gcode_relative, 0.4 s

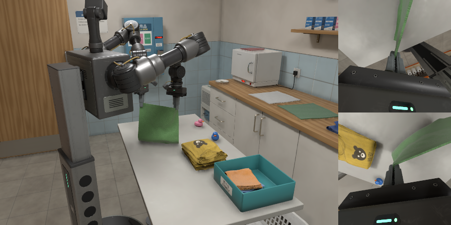R 465 -74 1038, -7 -4 -100, -33 94 -1, 3. L 339 104 1037, -7 -5 -100, -84 -54 8, 3. Base. Camera -433 -1229 1533, 56 76 -34, 80 -60 -2

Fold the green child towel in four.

T1 G91 G1 X25.1 Y15.4 Z-5.2 A-1.7 B2.1 C-3.8 S0.0
T2 G91 G1 X24.1 Y15.0 Z-5.1 A-1.4 B2.2 C0.0 S0.5
